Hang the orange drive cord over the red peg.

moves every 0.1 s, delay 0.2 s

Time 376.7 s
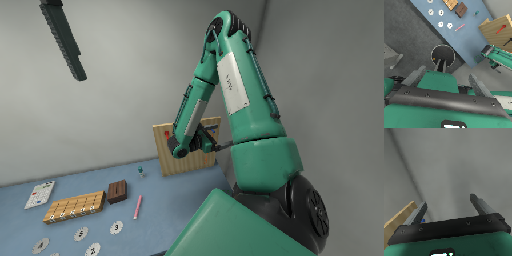C535 R536591369590506544543506410110e523503359 L453512285500600500563500577110e411474203

hold
hold
R500501499499499501460
R499503499498498503460
R498506500496496505460
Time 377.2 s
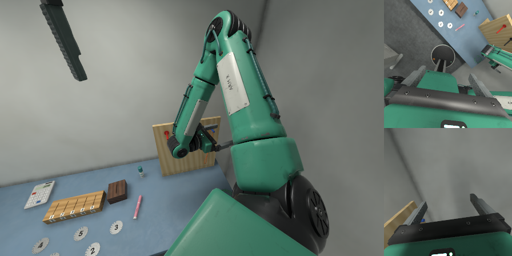C535 R536592370590507544543506410110e523503359 L453512285500600500563500577110e411475204

R498508502494493508460
R496512504492491510460e529504505
R494514506491489510474e537511509
R493516509492487509500e531510507
R492517510493486508500
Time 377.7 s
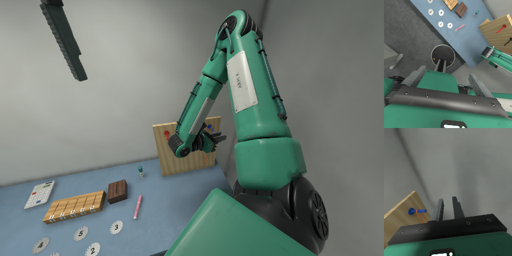C535 R534597372582523552553503415016e531503360 L453512285500600500563500577110e411474204

R490517511493484507500
R489516511494483505500
R489516512495483504500
R489516512496482503500
R490515513498481502500
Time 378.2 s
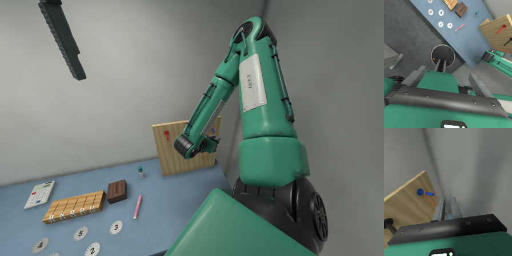C535 R529606378561540568574501433016e542506362 L452512285500600500563500577110e411475204

R491515512499481501500e507512506
R491513511501482500500e513517509 L500499498
R493511509503482500500e507515508
R495508508506482500500e496510506
R495506506508483499500e489510507
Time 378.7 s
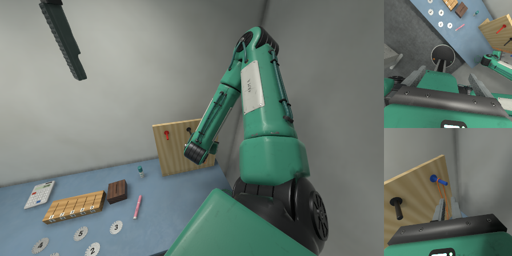C535 R523614386535542584592501461016e546511365 L452512285500600500563500577110e411475204

R496503504509484499500e489513507
R498502502510485498500e496518509
R501500501512486498500e503523510
R503498500513487499500
R502497501512489499500e502520508
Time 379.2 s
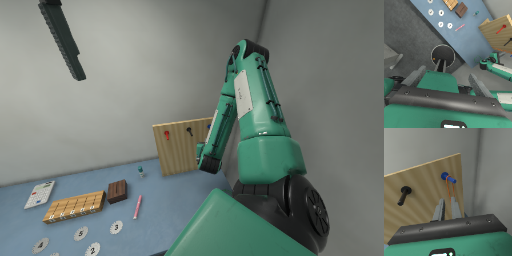C535 R522617389509528596600502491016e544518369 L452512285500600500563500577110e411474204

R501497503510491498500e509518506
R501498505508494499500e512513504
R501498507505497499500e511507501
R500499506e511503499
R500499504e511501499
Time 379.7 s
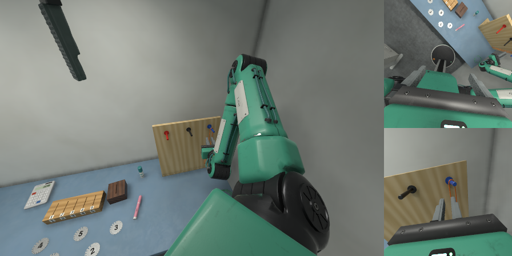C535 R522617391493510599600500507016e547528372 L452512285500600500563500577110e411474203

R500499502e507501499
hold
hold
hold
R500499501e505502499
R501499504e511502498
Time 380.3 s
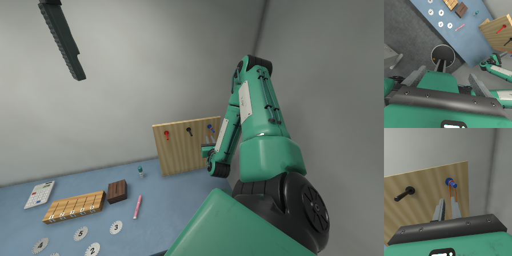C535 R522617394493509599600500507016e551528372 L452512285500600500563500577110e410475203

R501500508e516504497
R501501512501499501500e512502498
R501501513
R500500513
R498500512
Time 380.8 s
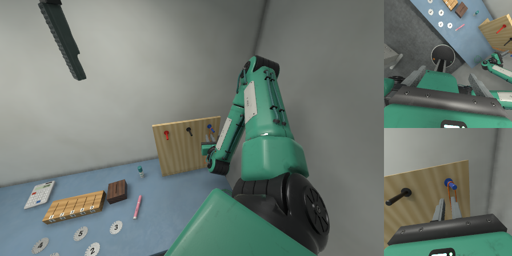C535 R523618399492508599600500508016e556529371 L452512285500600500563500577110e410475203

R499499510
R499499506
R500499503
R500499501
hold
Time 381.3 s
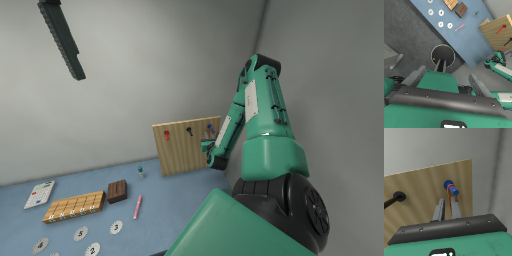C535 R522618404492508599600500508016e557528370 L452512285500600500563500577110e411475203

hold
R500499498
hold
hold
hold
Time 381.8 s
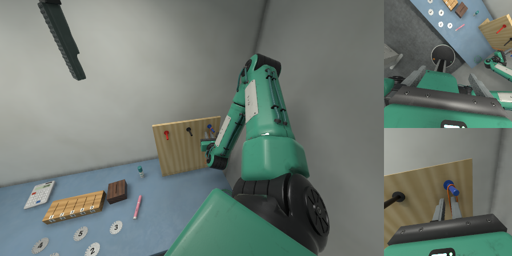C535 R522618405492508599600500508016e557528370 L452512285500600500563500577110e411475203

hold
hold
hold
hold
R500498498500500500484
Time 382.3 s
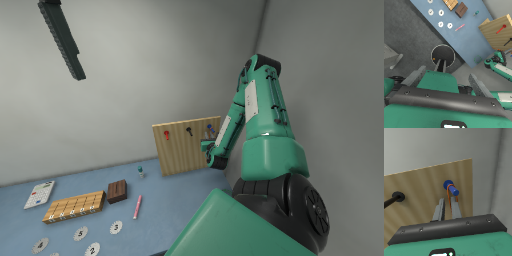C535 R522618405492508599600500508016e557528370 L452512285500600500563500577110e411475203

hold
hold
hold
R501499499
hold
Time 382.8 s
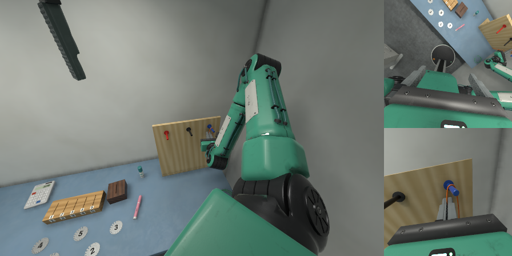C535 R522618405492508599600500508002e557528370 L452512285500600500563500577110e411475203

hold
hold
hold
R500497498
R501494497
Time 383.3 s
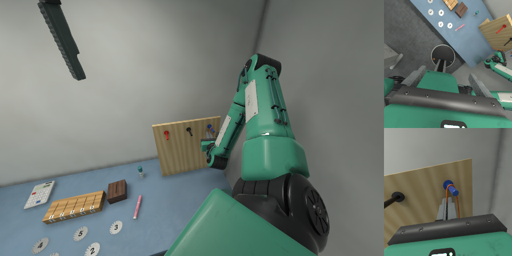C535 R522618405492508599600500508002e557528370 L452512285500600500563500577110e411475203

R503491494
R504490490
R505491484
R506493479e499498500
R506494476e498501501
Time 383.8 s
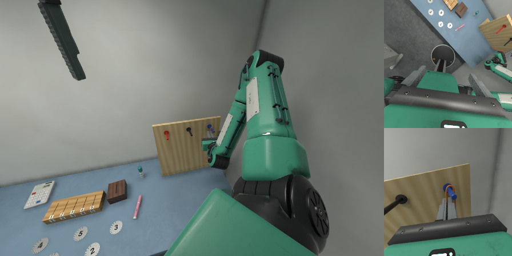C535 R523615402492508599600500508002e557525369 L452512285500600500563500577110e411475203

R505496476
R501497480500500500500
R495497484
R487497487499499501500
R479498489498498502500
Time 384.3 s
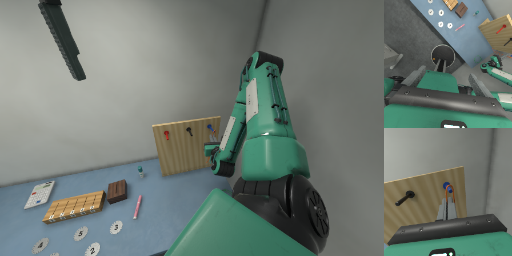C535 R525613392492509599600500508002e557526369 L452512285500600500563500577110e410475203

R471499490498497503500e492507505
R464499488497496503500e487509506
R458499486496496503500e482511507
R453499485496496504500e476511508
R451499485496495504500e471509507
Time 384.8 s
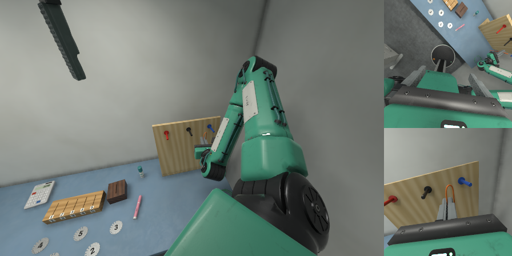C535 R510613386487513598599505512002e555530372 L452512285500600500563500577110e410475203

R450499485496495504500e467507506
R451498484496495504500e463504504
R453499484496495504500e463503502
R458499486496496504500
R464499489497497504500
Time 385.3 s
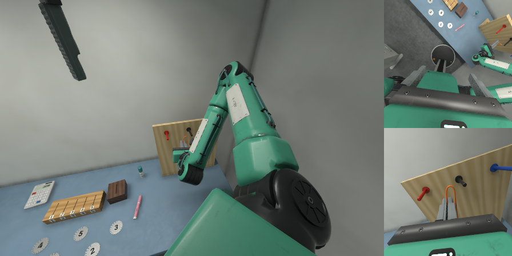C535 R485613379479519596597513519002e539535375 L452512285500600500563500577110e411475203

R471499492497497503500
R477499494498497502500
R485498496
R491499497499499501500
R496499498
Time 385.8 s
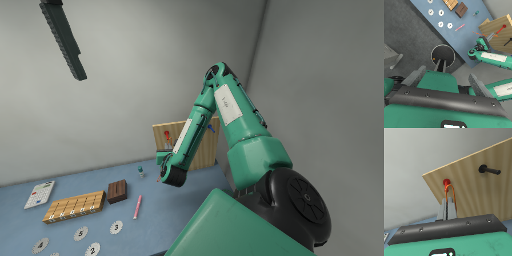C535 R468613375473522594595520523002e526536375 L453512285500600500563500577110e411474204

R499499499
hold
hold
hold
hold
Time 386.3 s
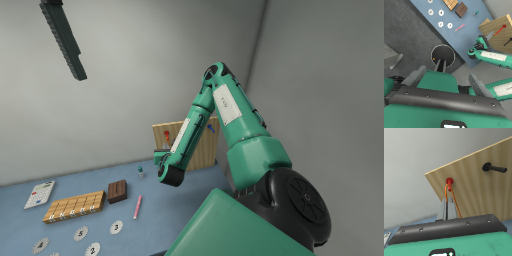C535 R467613375472523593595520523002e524535375 L453512285500600500563500577110e411474204

hold
hold
hold
hold
hold
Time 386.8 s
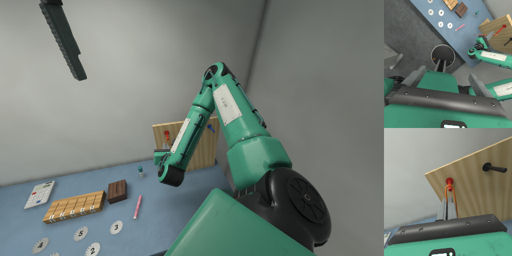C535 R467613375473523593595520523002e524535375 L452512285500600500563500577110e411475204

hold
hold
hold
hold
hold
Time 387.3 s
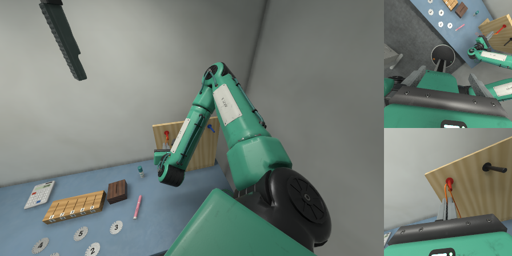C535 R467613375473523593595520523002e524535375 L452512285500600500563500577110e411475204

hold
hold
hold
hold
hold
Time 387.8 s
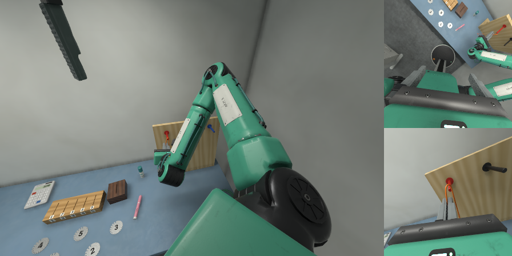C535 R467613375473523593595520523002e524535375 L452512285500600500563500577110e411475204

hold
hold
hold
hold
hold
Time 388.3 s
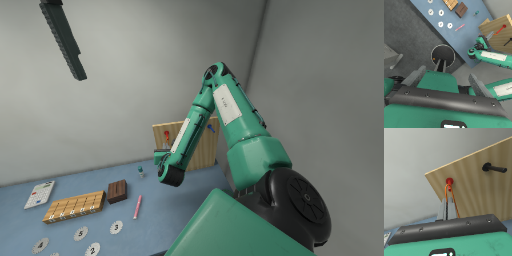C535 R467613375473523593595520523002e524535375 L452512285500600500563500577110e411475204

hold
hold
hold
hold
hold
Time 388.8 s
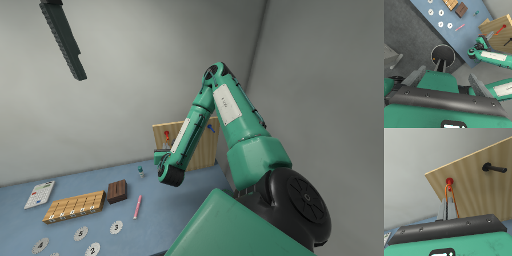C535 R467613375473523593595520523002e524535375 L452512285500600500563500577110e411475204

hold
hold
hold
hold
hold
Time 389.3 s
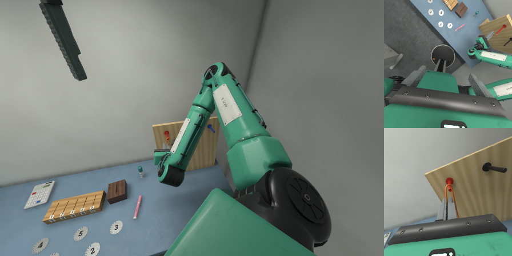C535 R467613375473523593595520523002e524535375 L452512285500600500563500577110e411475204

hold
hold
hold
hold
hold
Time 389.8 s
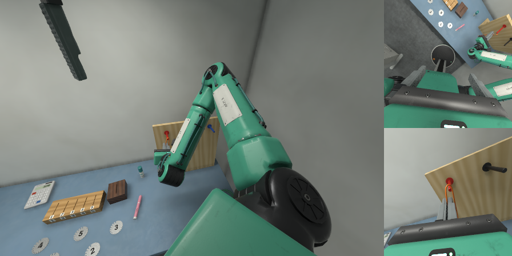C535 R467613375473523593595520523002e524535375 L452512285500600500563500577110e411475204

hold
hold
hold
hold
hold
